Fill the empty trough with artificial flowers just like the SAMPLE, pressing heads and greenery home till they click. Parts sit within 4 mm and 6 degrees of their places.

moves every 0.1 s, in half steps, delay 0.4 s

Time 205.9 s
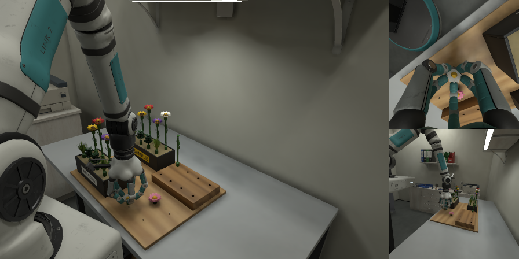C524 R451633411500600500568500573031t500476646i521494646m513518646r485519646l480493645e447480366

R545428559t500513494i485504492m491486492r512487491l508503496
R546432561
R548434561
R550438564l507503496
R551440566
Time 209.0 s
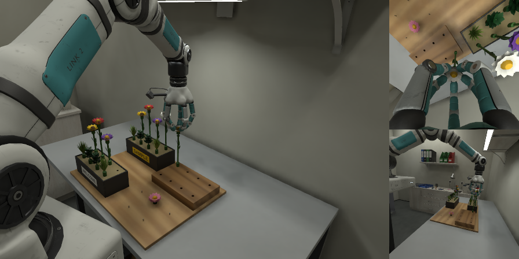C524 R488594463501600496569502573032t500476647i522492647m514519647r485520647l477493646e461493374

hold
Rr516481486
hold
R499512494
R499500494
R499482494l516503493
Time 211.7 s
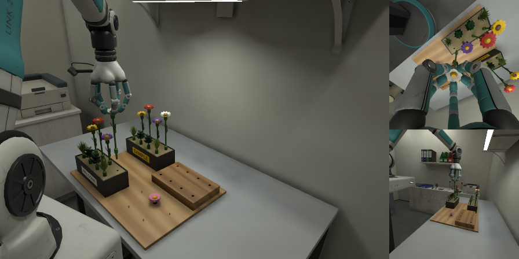C524 R436572440500600500568500573032t500476646i521494646m513519647r484519647l477492646e439467346

hold
hold
hold
hold
R498516500492500497500
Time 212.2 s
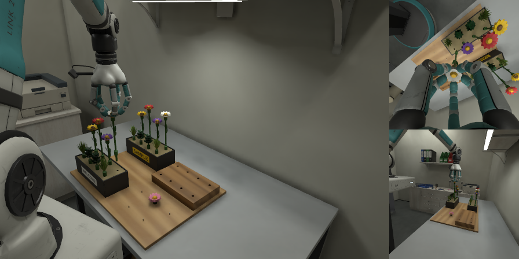C524 R436573440500600500568500573032t500476646i521493646m513519647r485519647l477493646e439467347

R495534503487500494500
R497534504490500496500
R500524500
R503514496t499519489i479507488r519481484
R501512494t499519489
R501510496t499519489
R500510498t499519489m485480486
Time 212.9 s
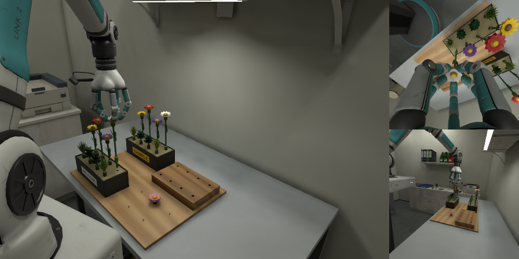C524 R435579440503600493568503573032t500476646i521493646m513519647r485519647l477493646e438470353

Rt499519489
Rt499519489
Rt499519489
Rt499519489
R500500498t499519489
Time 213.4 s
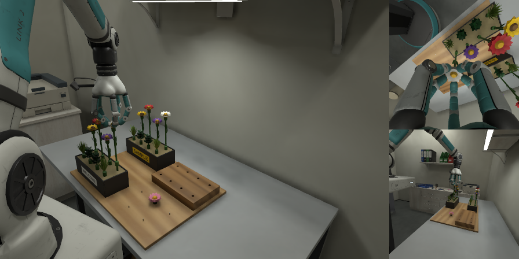C524 R436583440503600493569503573032t500476646i521493646m514519647r485520647l477493646e438471355

R500512498t499519489
R501522496t499519489r518480484
R501522496t498519489
R503516496t498519489
R503510496t498520489
R501504496t498520489
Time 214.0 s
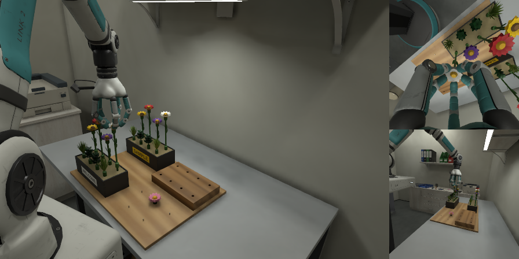C524 R436584440503600494569503573032t500476646i521493646m514519647r485520647l477493646e438472355

R501506496t498519489
Rt498519489
Rt498519489
Rt498520489l516503493
Rt499515492i484506492m488485490r514485489l512502495
R501504496t500505498i494502498m496494497r505494497l504501499
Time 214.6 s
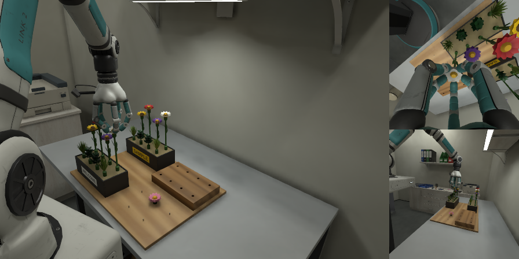C524 R436588440503600494569503573032t500477646i521493646m514519647r485520647l477493646e438473357

R501502496t500499500i501500500m501500500r500501500l500500501
R501500496l499500500
R501498496m500501500r500501500
Rt500500499i500500499l499500499
Rt500497499i502499499m501502499r499502499l497499499
Rt500495500i506498500m503505499r498504499l495498500
Ri506498500m504505499l495498500
Ri504499500m503503500r499502500l498499500
Rm501501500l500499500
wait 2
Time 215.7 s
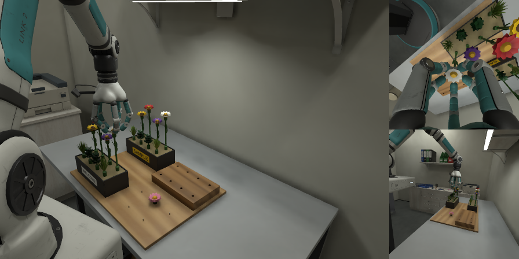C524 R436588440503600493569503573038t500473646i524492646m515521647r483522647l474492646e438473357

R501482496t500496500i504499500m502503500r498503500l497499500
R501464494t500493500i507498500m504505500r496506500l493498500
R502454490502500500500t500490500i510497500m506508500r494508500l490497500
R502452486504500499500t500489500i511496500m507509500r493509500l489497500
R501454484514500500500t500489500i512496500m507510500r493510500l488496500
R501458480524500502500t500491500
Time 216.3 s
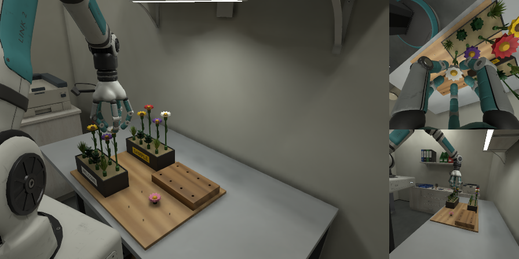C524 R436586440503600493569503573046t500469647i529490646m518525646r482525646l471490646e438472356

R503460472530500503500
R502462468534500502500
R502468466534500502500m501501500r499501500
R502472464534500502500
R503476462536500502500
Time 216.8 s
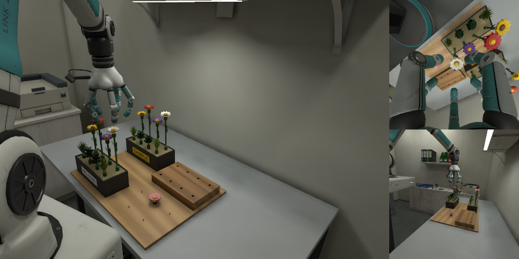C524 R436573437502600507569494573078t500452647i545485646m528538646r472538647l455485646e439465344

R503480460534500502500
R503486462532498504500
R502490468528498503500
R502492478520500501500
R500494486514500500500
